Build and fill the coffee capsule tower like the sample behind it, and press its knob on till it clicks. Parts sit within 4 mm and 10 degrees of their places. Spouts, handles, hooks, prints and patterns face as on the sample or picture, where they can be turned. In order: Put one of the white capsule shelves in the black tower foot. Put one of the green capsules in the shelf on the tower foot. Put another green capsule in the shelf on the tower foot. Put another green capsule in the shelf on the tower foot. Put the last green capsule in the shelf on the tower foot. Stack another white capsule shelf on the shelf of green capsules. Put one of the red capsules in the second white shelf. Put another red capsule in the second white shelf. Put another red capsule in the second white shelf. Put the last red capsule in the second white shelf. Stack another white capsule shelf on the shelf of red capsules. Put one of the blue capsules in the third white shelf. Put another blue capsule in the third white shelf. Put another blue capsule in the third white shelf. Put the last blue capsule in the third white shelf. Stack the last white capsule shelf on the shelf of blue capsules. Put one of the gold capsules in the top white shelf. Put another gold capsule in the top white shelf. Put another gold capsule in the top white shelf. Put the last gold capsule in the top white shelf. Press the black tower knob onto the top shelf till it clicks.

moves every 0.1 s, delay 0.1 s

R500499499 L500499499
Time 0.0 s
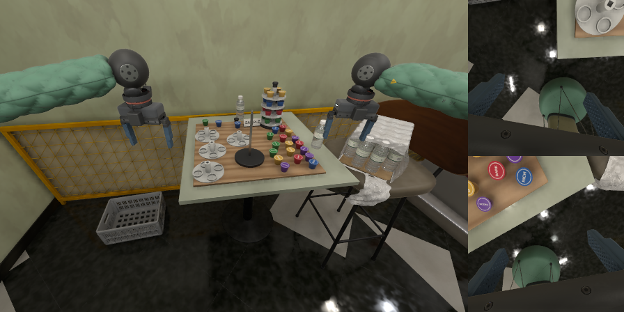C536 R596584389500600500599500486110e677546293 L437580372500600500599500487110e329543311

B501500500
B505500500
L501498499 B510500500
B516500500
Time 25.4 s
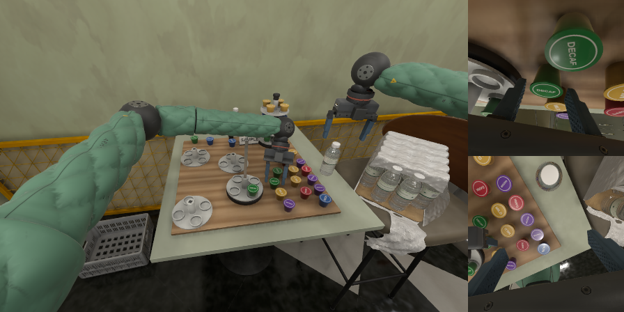C536 R595584389500600500599500486110e675545293 L540633382485583446597500474054e431560372

hold
L499498499500500500484
hold
hold
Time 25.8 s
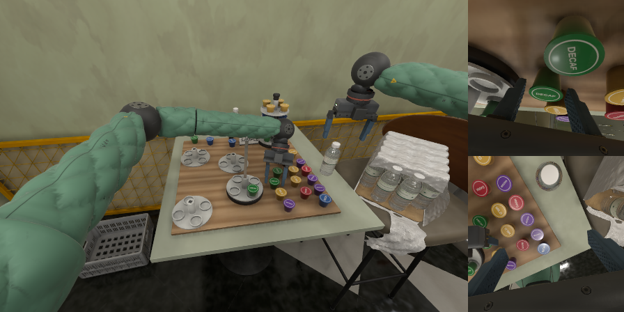C536 R595584389500600500599500486110e675545293 L540633382485583446597500474054e431560372

hold
L499497499
L498490499e504496500
L497482500
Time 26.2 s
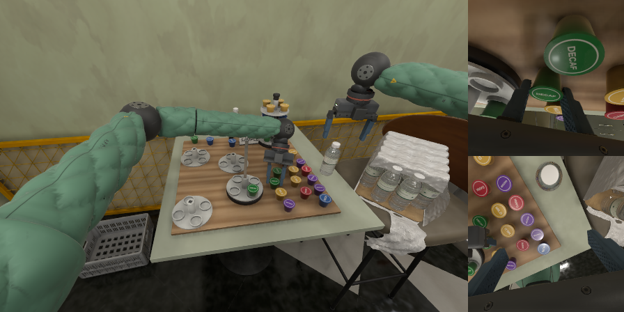C536 R595584389500600500599500486110e675545293 L540633382485583446597500474041e431560372

L495473500
L492471500500501500500
L485475502500502500500
L478483504500502500500
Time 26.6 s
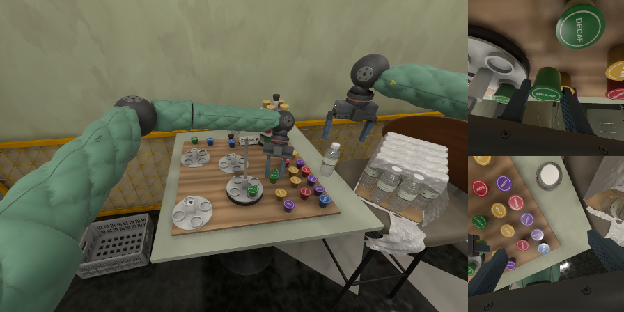C536 R595585389500600500599500486110e675546293 L538624383485583446596500473041e428556372

Re497504505 L470490506500502500500e483496498
L467493506500502500500e480497497
L468497504500502500500e481501497
L475501500e487504498
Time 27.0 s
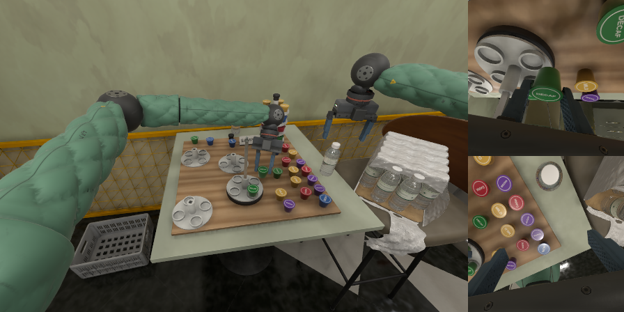C536 R595585389500600500599500486110e675545293 L527620385484583447596500471041e420552371

L484505498500501500500
L491508497500501500500
L496507497
L498502498
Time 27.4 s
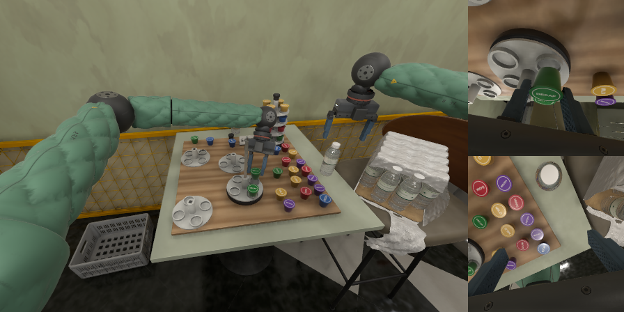C536 R595585389500600500599500486110e676545293 L521623385483583447595500469041e414552370

hold
hold
L499502498
L498506497
L498509497
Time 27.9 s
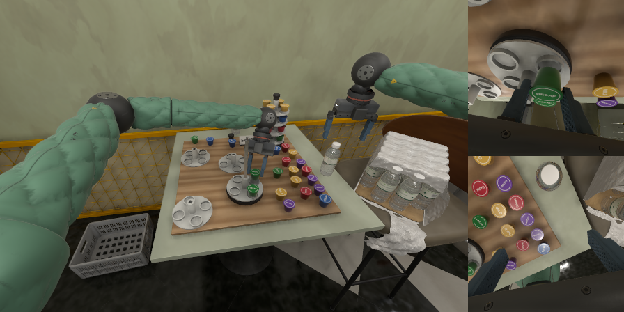C536 R595585389500600500599500486110e676545293 L521623384483583447595500469041e413553370

L498508498
L499505499
L499502499500501500513
L500500499
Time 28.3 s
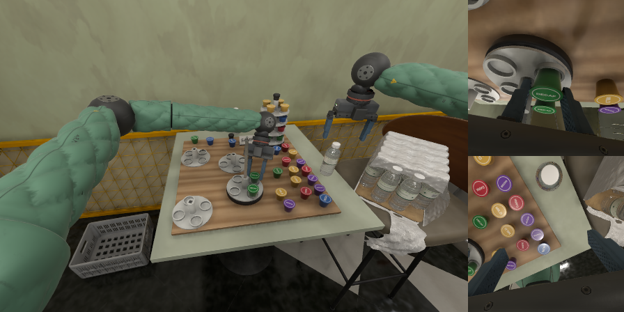C536 R595585389500600500599500486110e676545293 L520627384482583447595500469041e413555370

hold
hold
L499497499
L499489500
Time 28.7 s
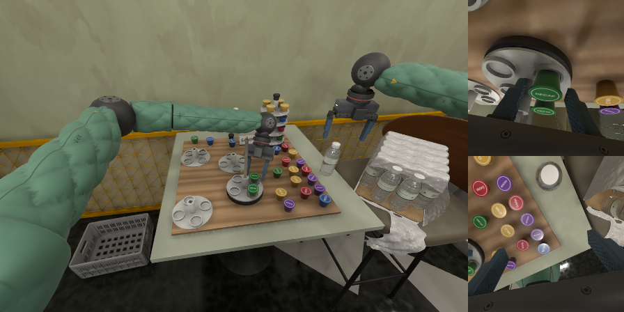C536 R595585389500600500599500486110e676545293 L521627384482583447595500468054e414555370

L500480500501499499500
L504476502503496499500e505490501
L509480505504493499500e507490501
L520489511506491498500
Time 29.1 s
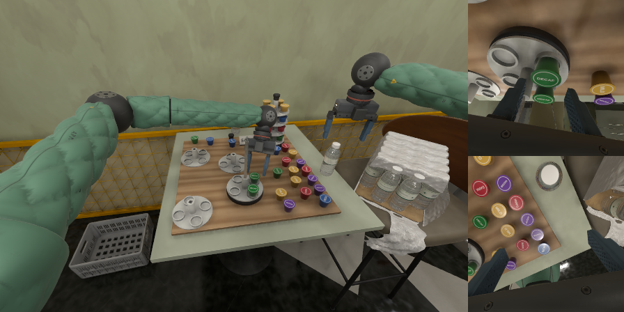C536 R595585389500600500599500486110e676546293 L522620385484584448596500472054e413552370

L529498517509488498500
L537503521511486498500
L539505522511485498500
L537507520511486498500e530500504
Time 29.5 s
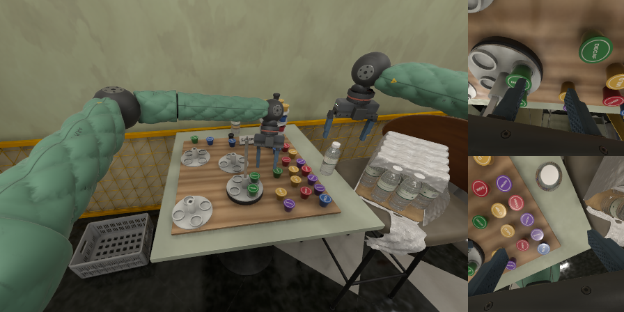C536 R595584389500600500599500486110e676545293 L535620392495590458599501489054e419549371

L530509518510487499500
L521509513507491500500
L513510508505494500500
L506506503
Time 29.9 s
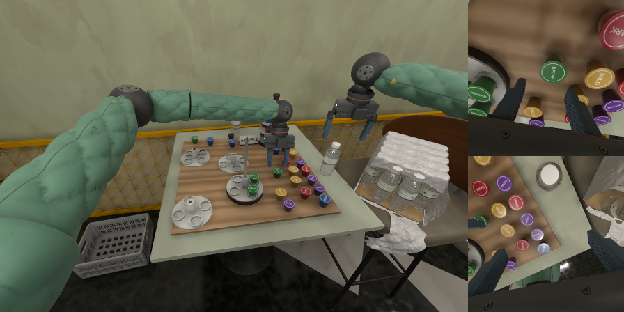C536 R595585389500600500599500486110e675545293 L546624399501595468600501504054e428549372

hold
hold
hold
hold
L499505499
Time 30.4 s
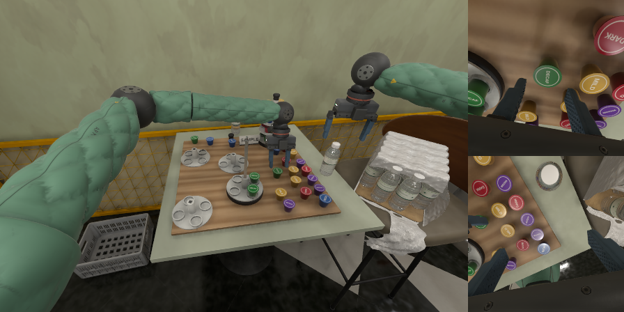C536 R595585389500600500599500486110e675545293 L547625400501595469600500506054e429549372

L499512499
L499517499
L499516499
L499512499
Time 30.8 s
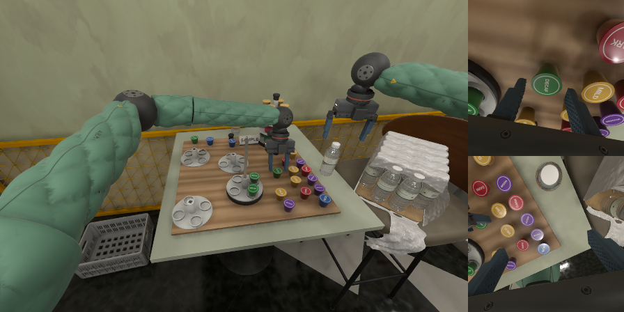C536 R595585389500600500599500486110e675545293 L547631399501595469600500506054e430552372

L499508499
L499503499
hold
hold
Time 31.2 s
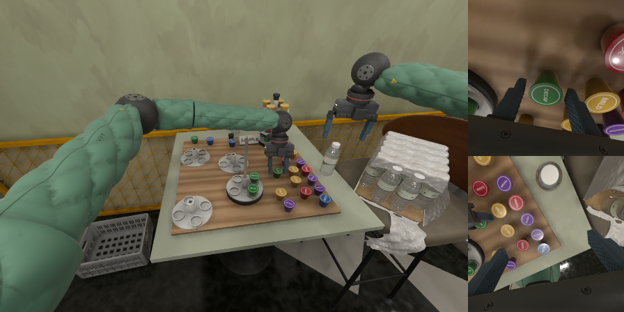C536 R595585389500600500599500486110e675545293 L547634399501595469600500506054e430555372

L499498499500500500485
hold
hold
L499499499500500499497
Re497502505 L498493499e505500500
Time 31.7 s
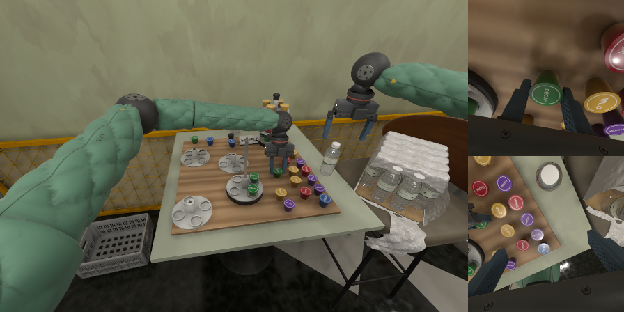C536 R595585389500600500599500486110e675545293 L547634399501595469600500506041e430555372

L497484499500499500500
L494475498500495500500
L490473498500489500500
L483476499500484500500
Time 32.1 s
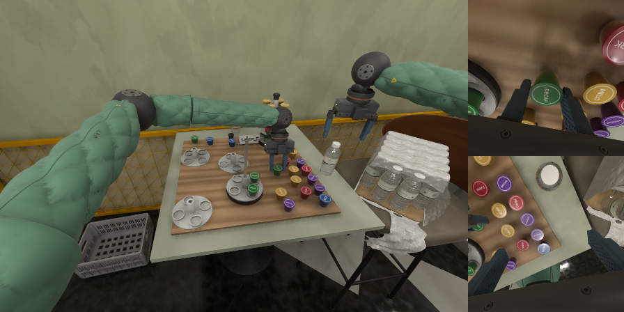C536 R595584389500600500599500486110e675545292 L546629399503595469600500508041e428551372

L478482501500482500500e478494497
L474489503500481500500e472495495
L473493504500481500500e473499495
L472496504500481500500e472500494
